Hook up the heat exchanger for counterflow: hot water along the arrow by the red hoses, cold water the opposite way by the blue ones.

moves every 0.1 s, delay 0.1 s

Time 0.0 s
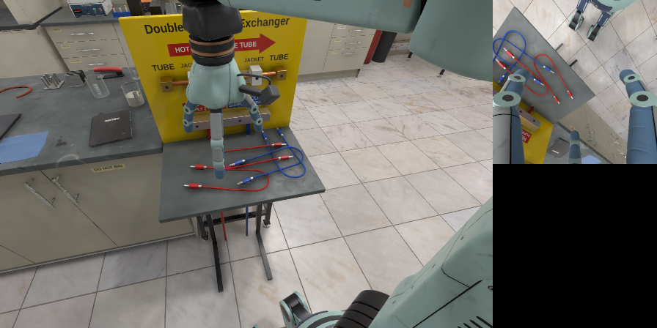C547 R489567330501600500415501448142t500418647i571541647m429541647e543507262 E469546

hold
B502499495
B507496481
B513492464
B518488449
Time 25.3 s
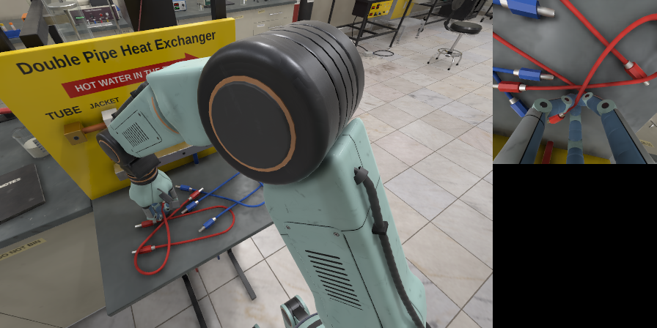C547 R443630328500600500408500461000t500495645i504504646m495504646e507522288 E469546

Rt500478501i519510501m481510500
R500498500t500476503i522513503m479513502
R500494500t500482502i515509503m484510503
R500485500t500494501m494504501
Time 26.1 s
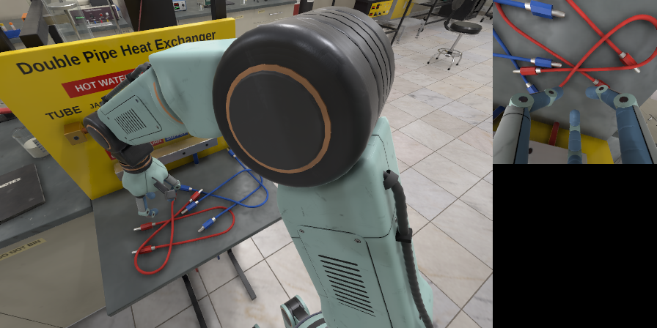C547 R442616333497599511408501461040t500472647i524514646m476514646e512519284 E469546

R491495525517499505500
R494509516511500503500
R498515505
R500513501
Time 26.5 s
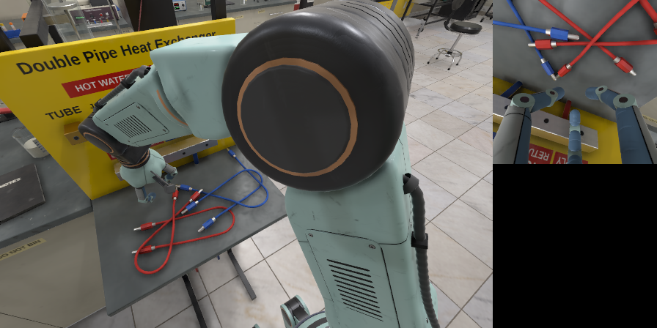C547 R439618340492596527408503460039t500473647i523514646m476514646e512519284 E469546

R500509500
hold
hold
hold
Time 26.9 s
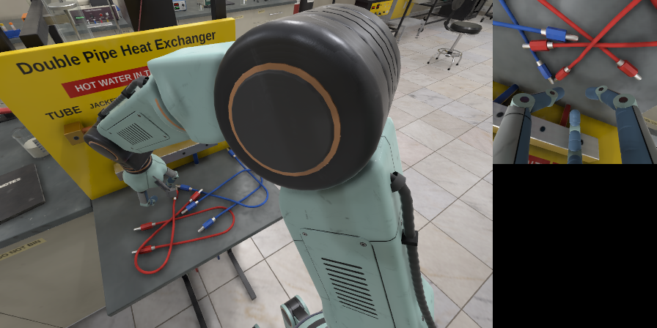C547 R439620340492596527408503460039t500473647i523514646m476514646e511519284 E469546

R506491502498503499500
R513483504495507499500
R517488505493510499500
R517498505493511498500
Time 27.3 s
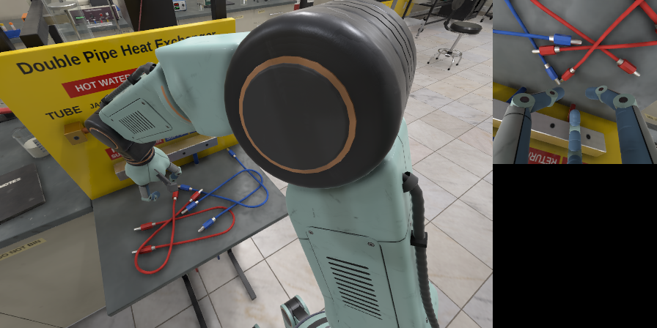C547 R443615341494597523406502467039t500473647i523514646m476514646e513518284 E469546

R510508504496507499500
R503514501
R501512500
R500507500
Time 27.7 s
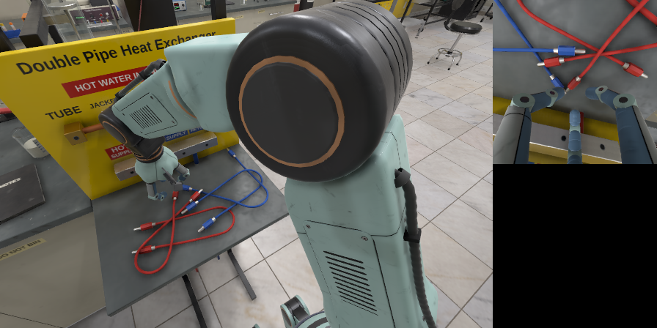C547 R446620342497598518403502474039t500473647i523514646m476514646e513519286 E469546

R500503500
hold
hold
R500508500498500499500
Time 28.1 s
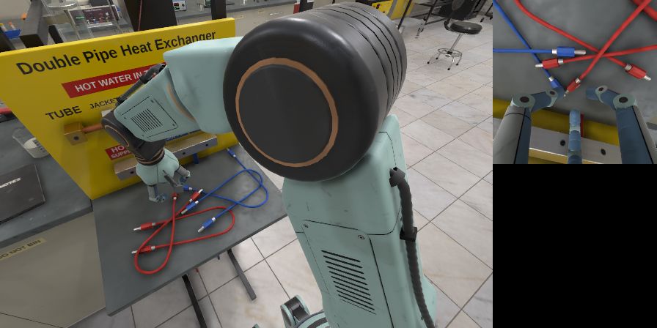C547 R446620342497598518403502474039t500473647i523514646m476514646e512519286 E469546

R500516501
R500521501498500500500
R500521500
R501518500
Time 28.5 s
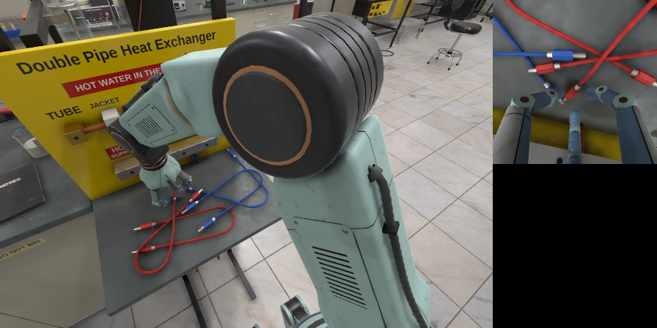C547 R447628342498599516403502474039t500473647i523514646m476514646e509522289 E469546

R500513500
R500506500
hold
Ri502501502
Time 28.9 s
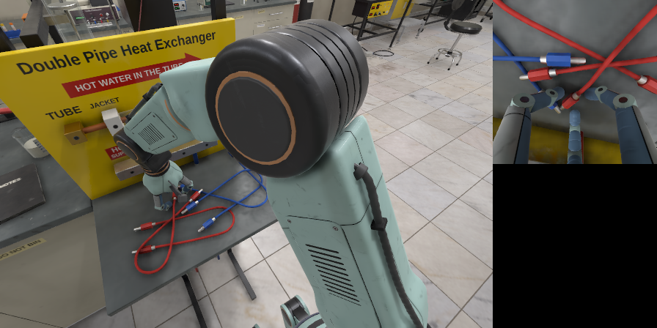C547 R447631342497599515403501474038t500473647i522513645m476514646e508523290 E469546

hold
Rt500505500i499499502m504498500
R500502501i498498501
R500501501t500505500i498498501
Rt500505500i497498501m504498500
R500500501t500505500i497498501m503498500
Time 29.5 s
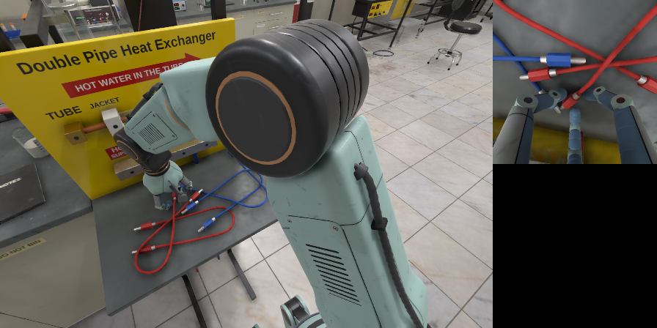C547 R447631342497599515403501474030t500478647i519511646m479512646e508523290 E469546

Rt500505500i497498500m504498500
R500500500t500505500i496498500m504498500
Rt500501500i496498500m504498500
Rt500508496i491494495m509494495
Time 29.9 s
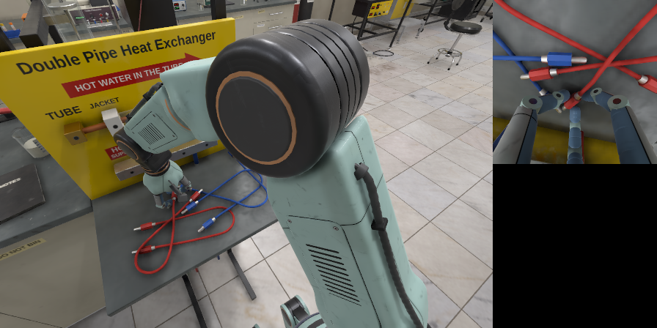C547 R447631342498599515403502474021t500483647i516510647m483511647e508522290 E469546

Rt500526483i471482477m530482477
Rt500540469i459475455m541475456
Rt500541466i459474452m539475454
Rt500537472i466477464m528477470
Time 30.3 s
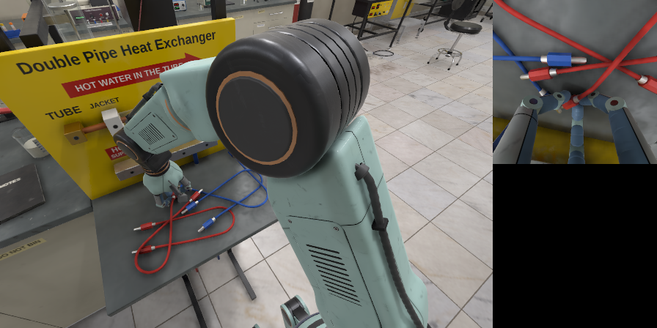C547 R447631342498599516403502474009t500484646i509508643m497509640e508522290 E469546

Rt500525481i471489476m520482479
Rt500528477i467487470m523481474
Rt500525481i471489476m520483479
R500499500t500481504i517513507m477510509
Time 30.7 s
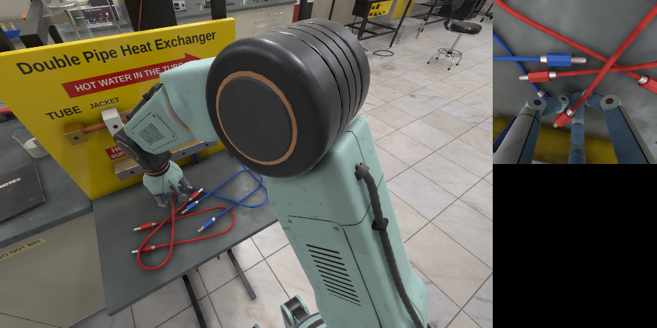C547 R447631342498599516403502474000t500493643i507498639m501505637e508522290 E469546

R500498500t500480503i518514507m476511509
R500496500t500482503i517513507m477510508
R500494500i509509503m487504503
R500492500
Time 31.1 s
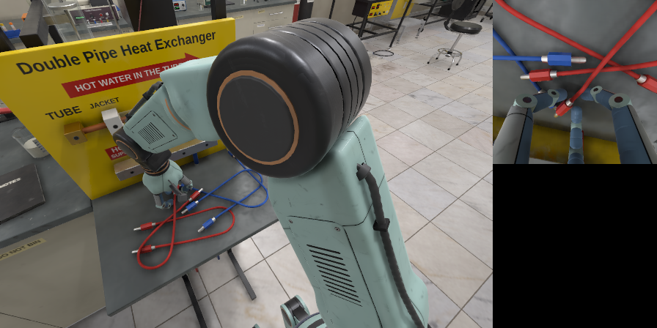C547 R447630342498599516403502474034t500474646i523510646m480514646e509522289 E469546

R500490500
R500488500
R500486500
R500487500
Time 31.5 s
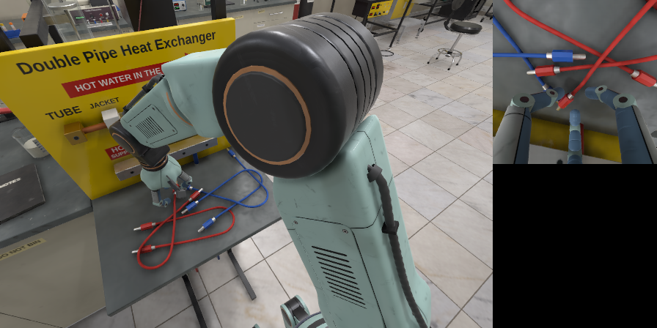C547 R447625342497599516403502474038t500473646i524513646m477514646e511521288 E469546

R500489500
R500492500
R500494500
R500496500
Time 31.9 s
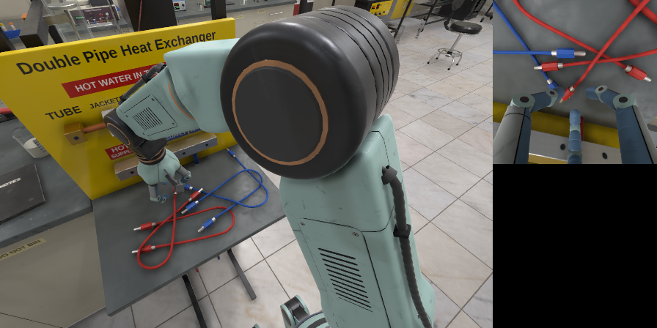C547 R447621342498599516403502474038t500473646i524513646m476514646e512520287 E469546

R500498500
hold
R500500500
hold
R499501500501501500500
R498504502505501500500
